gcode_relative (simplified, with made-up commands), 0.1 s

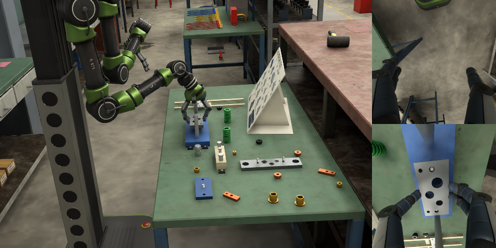R 456 -14 74, -1 1 -100, -100 -2 1, 50, tips 0 -33 145, 12 34 146, -12 34 147. L 119 545 147, -1 5 -100, -95 30 2, 126, tips 0 75 145, 12 -74 147, -12 -74 147. Base. Camera 507 -1707 822, -5 91 -41, 100 3 -6

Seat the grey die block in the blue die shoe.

T1 G91 G1 X0.1 Y0.0 Z-2.4 A0.0 B0.0 C0.0 S34.7
